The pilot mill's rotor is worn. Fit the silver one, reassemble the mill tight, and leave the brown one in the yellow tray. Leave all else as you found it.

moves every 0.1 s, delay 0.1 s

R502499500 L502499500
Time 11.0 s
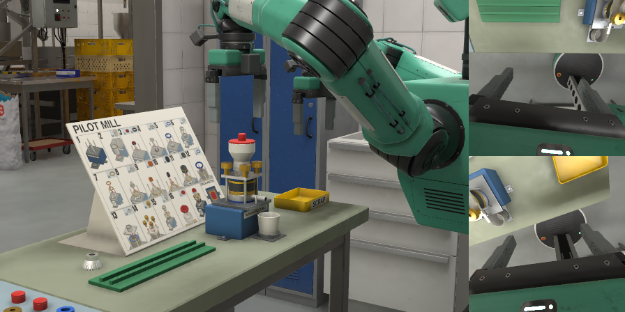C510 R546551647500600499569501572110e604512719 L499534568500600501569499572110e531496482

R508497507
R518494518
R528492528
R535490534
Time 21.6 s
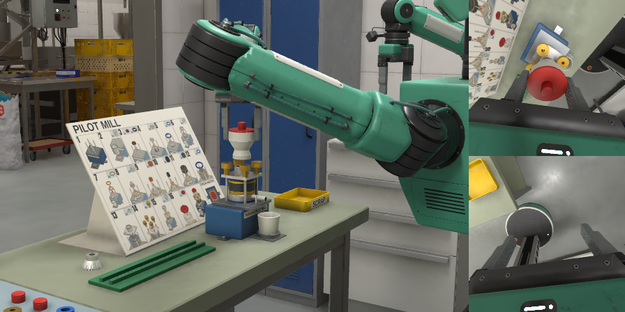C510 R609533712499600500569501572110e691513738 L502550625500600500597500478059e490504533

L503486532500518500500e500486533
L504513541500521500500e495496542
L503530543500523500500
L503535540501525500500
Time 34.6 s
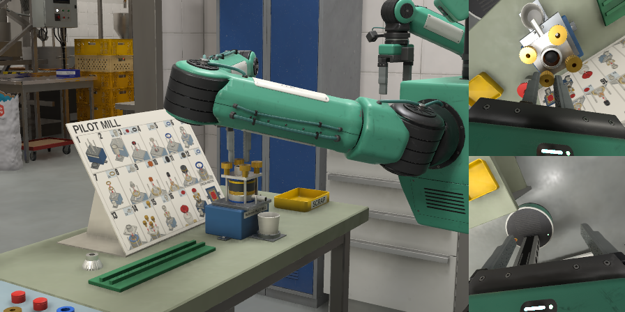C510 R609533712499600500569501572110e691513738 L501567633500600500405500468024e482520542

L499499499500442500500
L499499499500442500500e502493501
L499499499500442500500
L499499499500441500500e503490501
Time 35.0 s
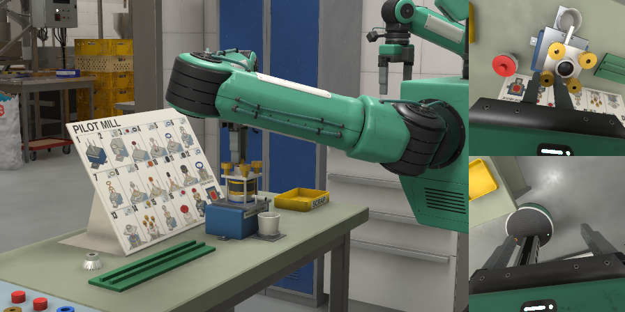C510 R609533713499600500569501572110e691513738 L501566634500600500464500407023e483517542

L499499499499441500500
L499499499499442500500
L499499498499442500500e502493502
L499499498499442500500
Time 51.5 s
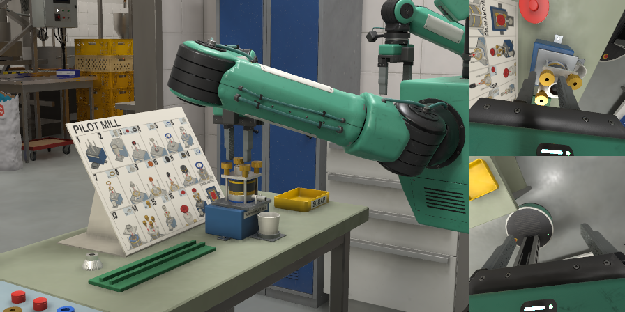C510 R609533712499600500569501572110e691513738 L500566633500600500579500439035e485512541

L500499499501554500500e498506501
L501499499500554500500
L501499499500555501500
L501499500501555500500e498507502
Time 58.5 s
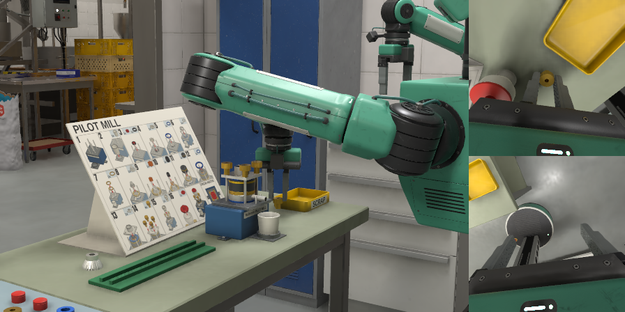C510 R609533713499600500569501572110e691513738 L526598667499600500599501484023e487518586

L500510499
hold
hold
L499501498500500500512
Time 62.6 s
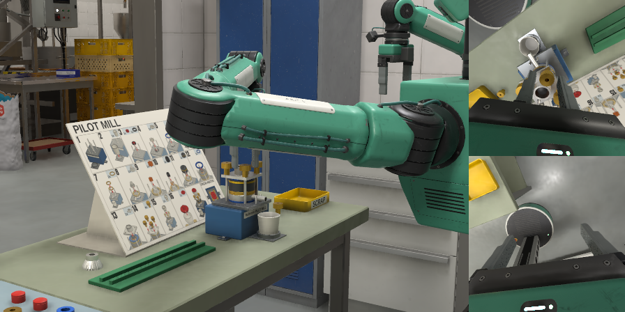C510 R608533712499600500569501572110e691513738 L504567617500600500407500464035e484527527

L501499500499443500500e500495502
L501499500499443500500
L501499500500444500500
L501499500500444500500e501495500
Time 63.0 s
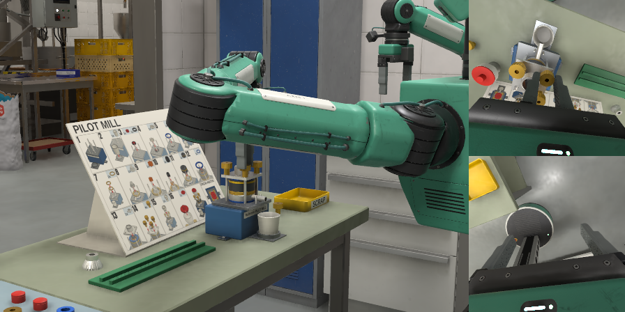C510 R608533712499600500569501572110e691513738 L504567617500600500466500406024e485525526

L501499500500443500500
L501499500500443500500
L501499500500444500500e501494501
L501499500499444500500
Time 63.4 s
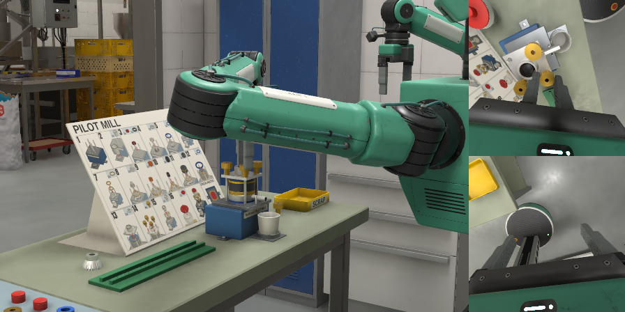C510 R608533712499600500569501572110e691513738 L504567617500600500557500418024e486523526

L501499500499444500500
L501499500500443500500e501494501
L501499500500443500500
L501499500500444500500
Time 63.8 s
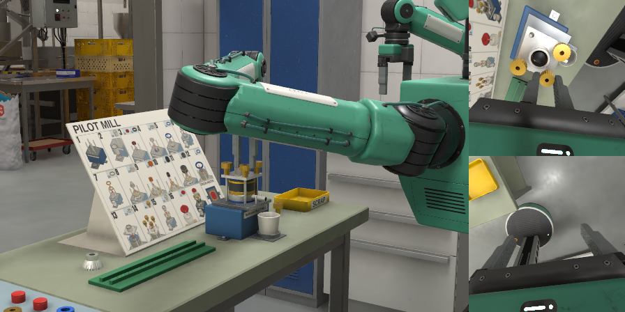C510 R608533712499600500569501572110e691513738 L504567617499600500598501478024e486521526

L501499500500444500500e501495500
L501499500500443500500
L501499500500443500500e502493500
L501499500500444500500
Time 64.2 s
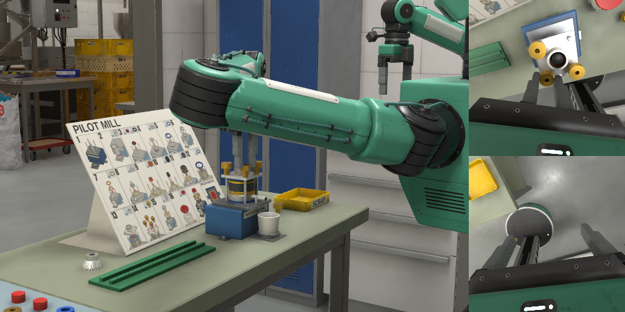C510 R609533712499600500569501572110e691513738 L504567617500600500580501559024e486519526

L501499500500444500500
L501499500500443500500e501494500
L501499500500443500500
L501499500500444500500
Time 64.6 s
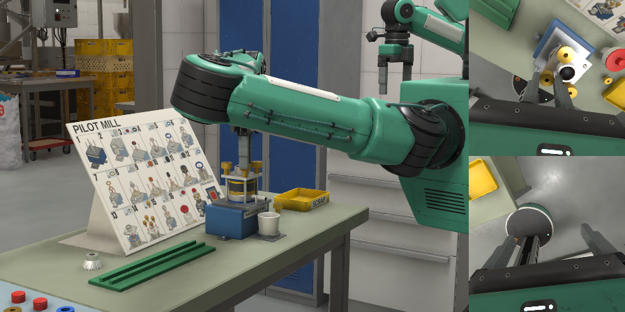C510 R608533712499600500569501572110e691513738 L504567617500600500508500600024e487517525

L501499500500444500500e502493501
L501499500500443500500
L501499500500447500500
L501499500500467500500
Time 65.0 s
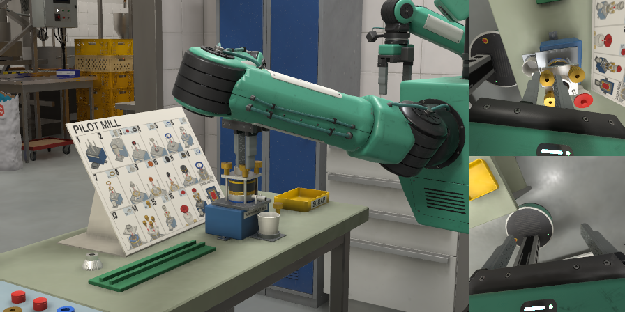C510 R609533712499600500569501572110e691513738 L504567617500600500430500572024e488514525

hold
hold
hold
L501499500500524500512e500499502
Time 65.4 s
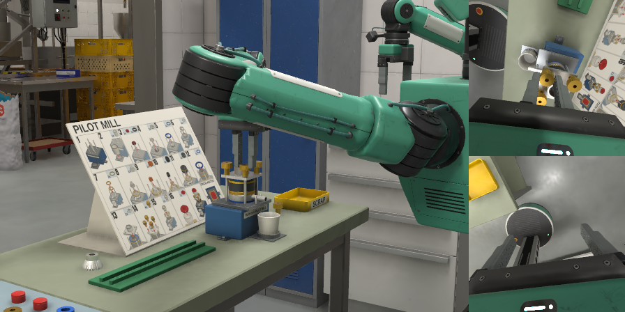C510 R608533712499600500569501572110e691513738 L504566617500600500412500548024e488514525

L501499500500549500500
L501499499500558500500
L500500499500558500500e498504502
L500500499500558500500
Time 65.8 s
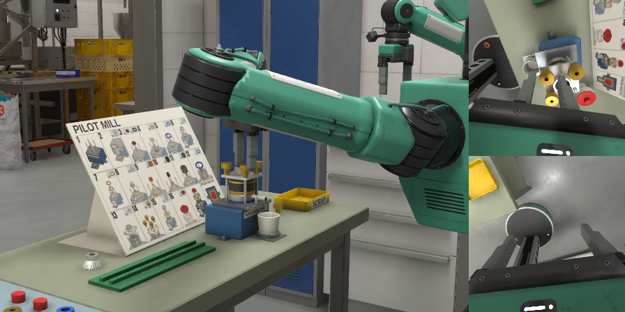C510 R609533712499600500569501572110e691513738 L504566617500600500453500588036e488515525

L501499499500558500500
L501499499500558500500
L501499499500558500500e498504502
L501499499500558500500
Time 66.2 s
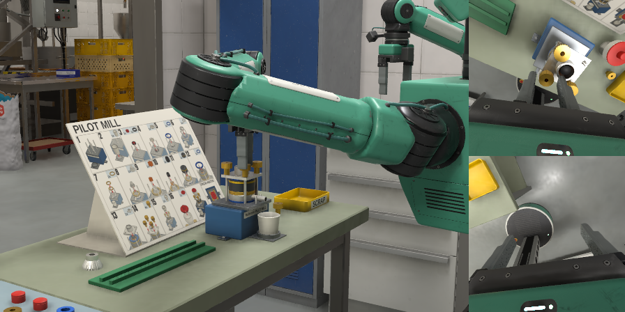C510 R609533712499600500569501572110e691513738 L504566617500600500538500592036e487518525

L501499499500558500500
L501500499500558500500e498505501
L500499499501559500500
L501499499501559500500e499504501
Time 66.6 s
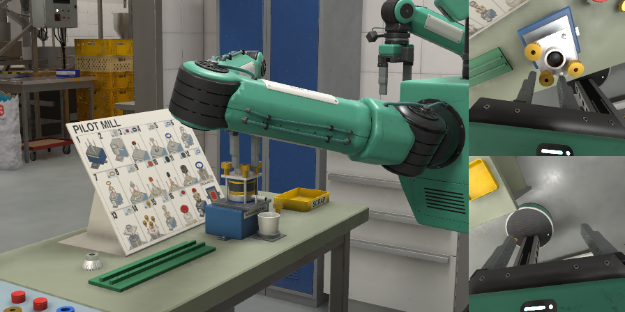C510 R609533712499600500569501572110e691513738 L504567617500600500595500530036e486520526

L501500499500558500500
L501499500500558501500
L500499500500558501500e498504502
L501499499500558500500
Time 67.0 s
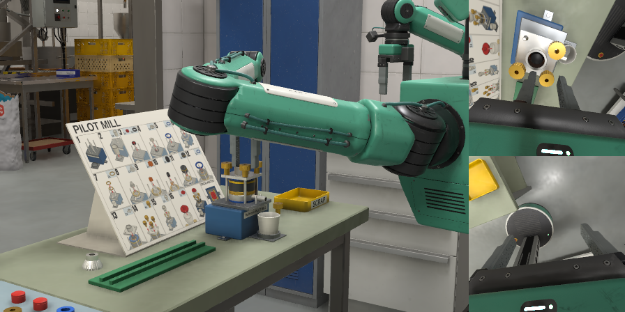C510 R609533712499600500569501572110e691513738 L504566617500600500583500445036e485522526

L501499499500558500500e498505501
L501500499501558500500
L501500499500558500500e499502501
L501499499500558500500
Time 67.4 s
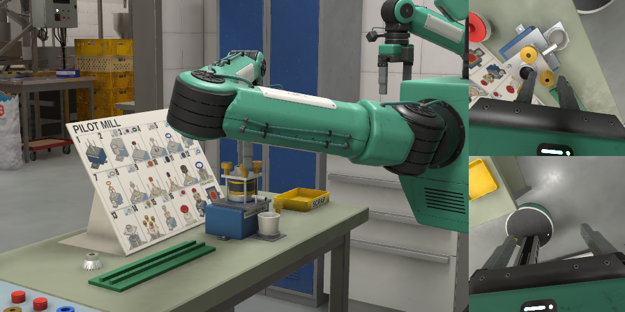C510 R609533712499600500569501572110e691513738 L504566617500600500511500401036e485524526

L501498500500558500500
L500499500501558500500e499504503
L500500499501558500500
L501499499500558500500
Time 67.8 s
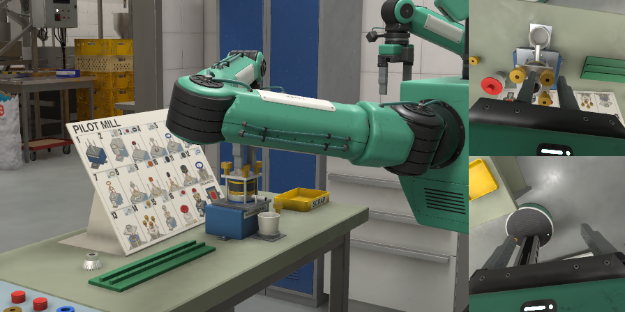C510 R609533712499600500569501572110e691513738 L504566617500600500430500428036e485526527

L501499499500555500500e498505502
L501500499500534500500
L501499499501512500500
hold
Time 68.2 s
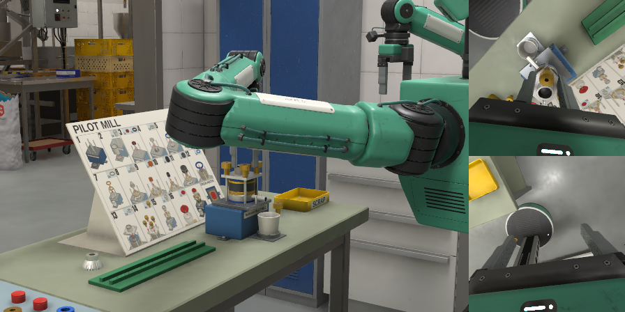C510 R608533712499600500569501572110e691513738 L504567617500600500400500493036e484528527

hold
L501500500500475500464
L501500500499451500500e500496501
L501499499499442500500
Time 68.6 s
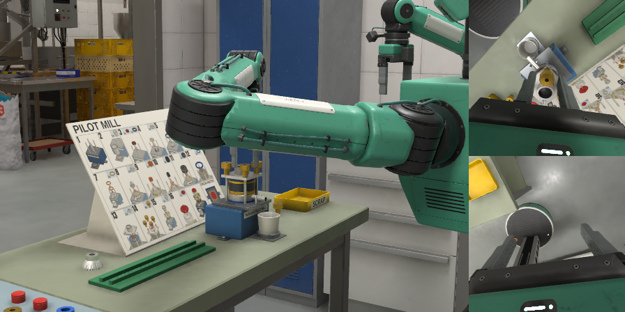C510 R609533712499600500569501572110e691513738 L504566617500600500402500480030e484528527

L501499499500442500500e501495499
L501499499500442501500
L501499499499442500500e501493501
L501499499500442500500
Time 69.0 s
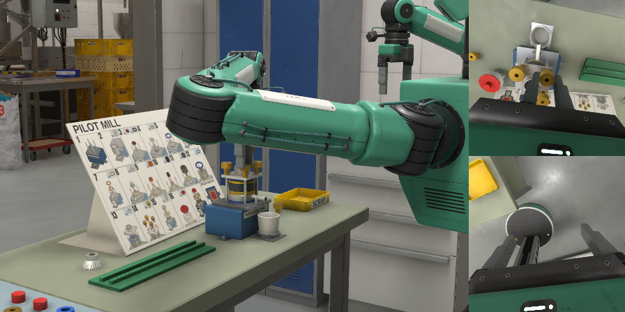C510 R609533712499600500569501572110e691513738 L504566617500600500452500412024e485526526

L501499500500441500500
L501499500499441500500e500495502
L501499500500442500500
L501499500500442500500e501494501
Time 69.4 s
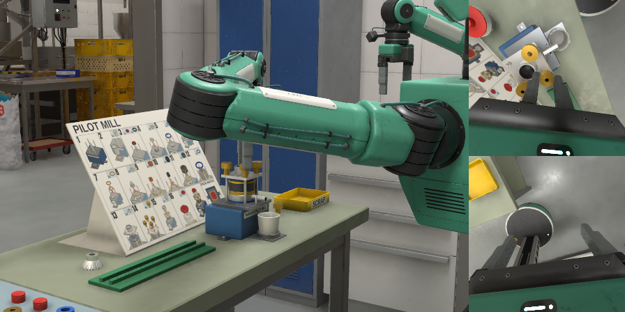C510 R608533712499600500569501572110e691513738 L504566617500600500538500407024e485523526

L501499500500442499500
L501499500500442499500e501494501
L501499500500442499500
L501499500500442499500
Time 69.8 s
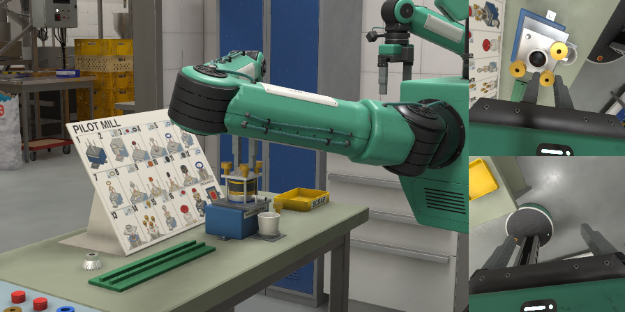C510 R609533712499600500569501572110e691513738 L504566617499600500595501470024e486521525

L501499500500441499500e502493501
L501499500500441499500
L501499500500442499500
L501499500500442499500e501495501
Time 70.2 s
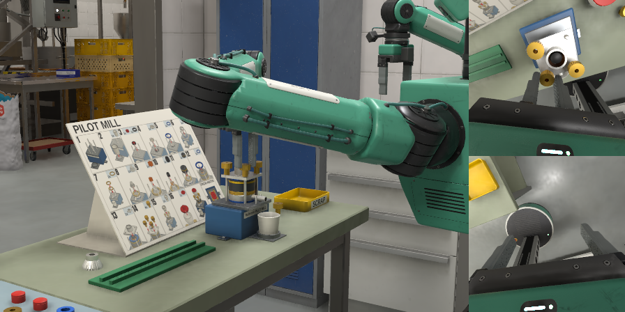C510 R609533712499600500569501572110e691513738 L504566617499600500584501554024e487519525

L501499500500442500500
L500499500500442500500e502493500
L500499500500442500500
L500499500500441501500
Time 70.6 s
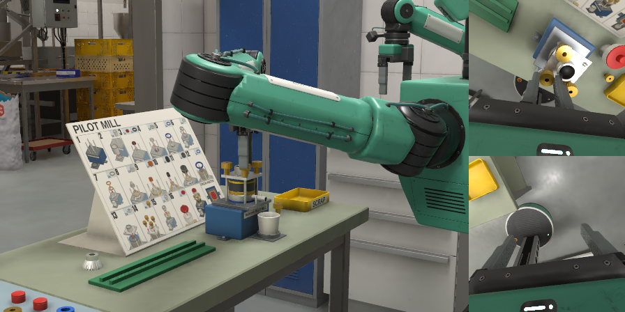C510 R609533712499600500569501572110e691513738 L504566617500600500512500599024e487516525

L500499500500441500500e502493501
L500499500500442500500
L501499499499446500500
L501499499499466500500
